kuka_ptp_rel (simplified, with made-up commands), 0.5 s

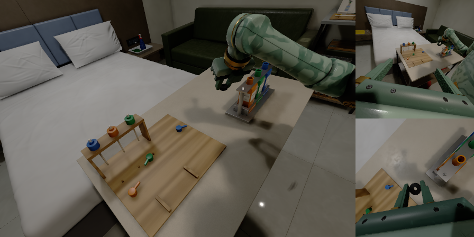R joints -27 23 53 130 67 -131 -78, 169 -593 201, 6 -46 -89, -99 -11 -1, 29. L joints 38 51 -25 125 -93 69 -54, 395 108 425, 14 -93 -35, -99 -13 -6, 110. Torso joints 433. Base. Camera 350 -117 509, -1 -74 -67, -99 12 -12

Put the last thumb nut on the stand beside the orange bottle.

R: PTP_REL {A1 -1.33, A2 -3.55, A3 10.14, A4 -1.32, A5 3.76, A6 -8.37, A7 10.70}
R: GRIP(0.4)
L: PTP_REL {A1 -0.10, A2 0.03, A3 0.02, A4 0.06, A5 -0.01, A6 -0.05, A7 -0.01}
